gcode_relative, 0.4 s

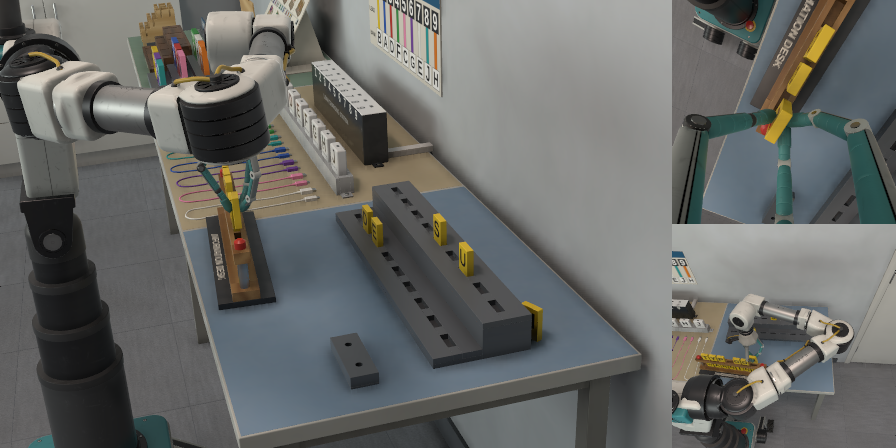R 324 -160 168, -5 0 -100, 99 -9 -5, 6, tips 0 -16 199, 5 4 198, -5 4 198. Base. Camera 141 -1666 813, 21 89 -42, 97 -25 -6

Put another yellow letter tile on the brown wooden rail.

G91 G1 X-1.1 Y2.0 Z-7.7 A0.5 B0.1 C0.2 S0.0
M100 (index) 1.1 -1.2 0.0
M100 (middle) -1.1 -0.2 0.1
